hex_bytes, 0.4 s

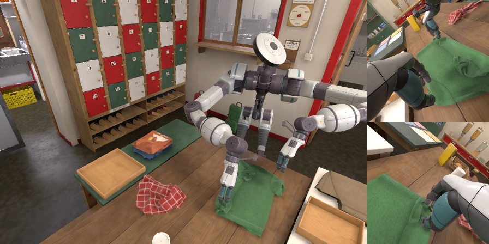R 231 824 698, -2 100 -2, -48 -3 -87, 35, tips 21 30 153, 30 86 155, 6 86 154. L 561 771 858, 1 100 0, 66 -1 75, 36, tips 21 -30 153, 30 -86 154, 6 -87 154. Base. Camera 902, 1 51 86, 100 -2 0

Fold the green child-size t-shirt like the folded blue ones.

A908E67C4807808791B308008008008008008008008008007B078284E81980B7D1B20800800800800800800800800800800800800
